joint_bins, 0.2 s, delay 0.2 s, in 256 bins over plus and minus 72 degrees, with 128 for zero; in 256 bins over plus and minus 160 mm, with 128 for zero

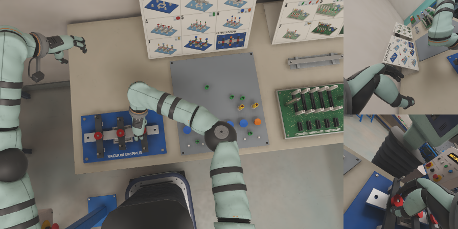R joints 78 26 -77 67 150 -106 -72, 433 -27 63, 0 0 -100, -92 39 0, 27, tips 13 20 105, 20 59 105, 5 59 105. L joints 91 31 -43 36 118 -95 -12, 662 123 296, 0 0 -100, -49 87 0, 50, tips 13 -8 105, 20 -71 106, 5 -71 106. Torso joints 299. Base. Camera 308 -125 1042, 17 -2 -99, -15 -99 0

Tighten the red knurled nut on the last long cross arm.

125 138 127 142 118 155 143 27 129 135 125 127 126 127 128 126 127 128 128 128 128 128 128 128 158 128 128 128 128 128 128 128 128 128 128 128 128 128
